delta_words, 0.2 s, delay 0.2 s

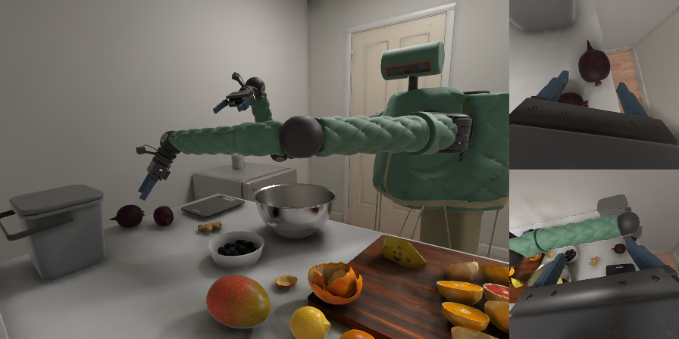R -101 -15 1100, -52 41 -75, -82 2 58, 110. L -413 265 973, -53 81 -23, -41 -1 91, 89. Camera 1283, -1 20 98, 100 5 0

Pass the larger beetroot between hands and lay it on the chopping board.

R right 1 up 1 near 1 tipaway 0 L left 7 down 15 near 4 tipnear 1 cw 2 tipleft 1
